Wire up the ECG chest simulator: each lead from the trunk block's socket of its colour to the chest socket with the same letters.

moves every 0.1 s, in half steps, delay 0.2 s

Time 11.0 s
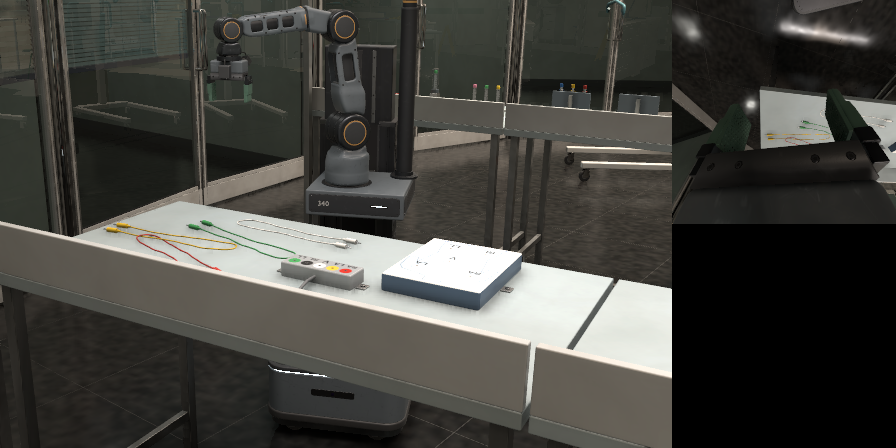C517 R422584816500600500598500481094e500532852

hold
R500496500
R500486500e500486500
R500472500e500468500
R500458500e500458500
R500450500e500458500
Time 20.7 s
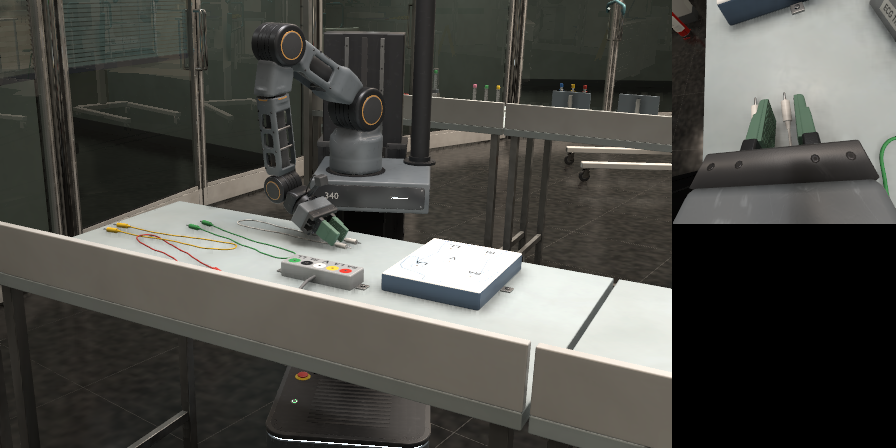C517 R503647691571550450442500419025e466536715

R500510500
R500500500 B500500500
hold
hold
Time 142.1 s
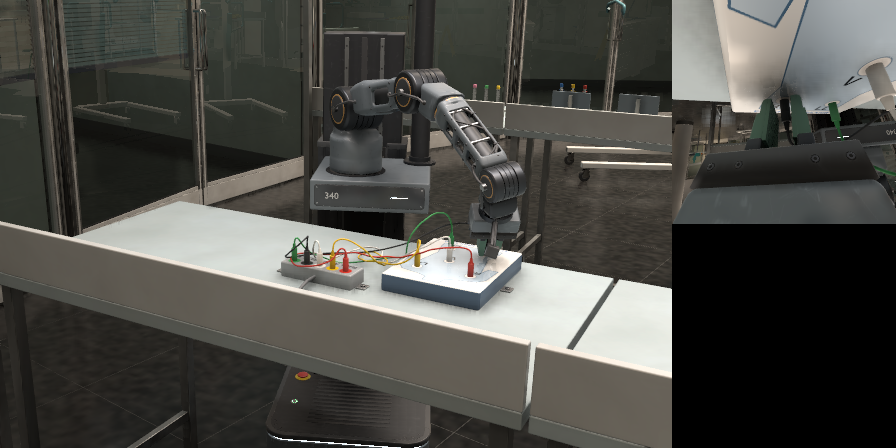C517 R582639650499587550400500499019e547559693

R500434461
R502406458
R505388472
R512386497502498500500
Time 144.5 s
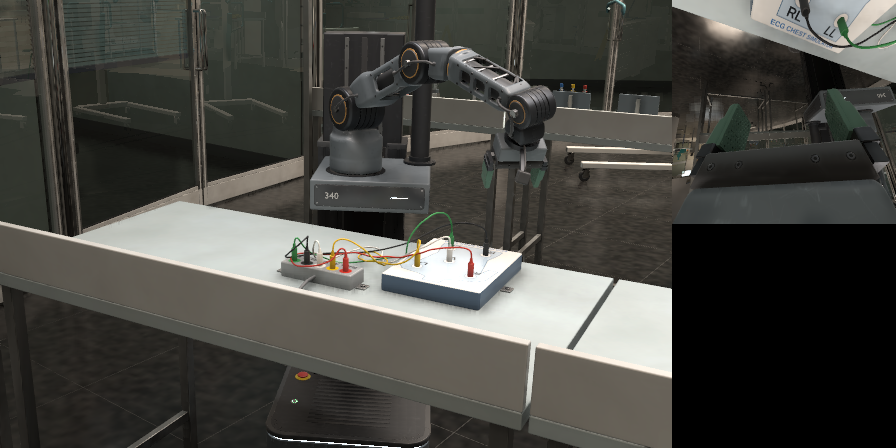C517 R593603656495587550400500490093e550544702

hold
hold
hold
hold
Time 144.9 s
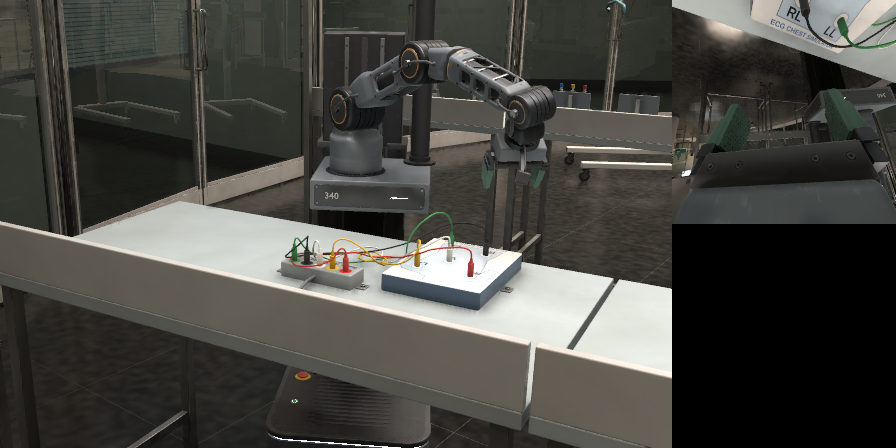C517 R593603656495587550400500490093e550544702

done
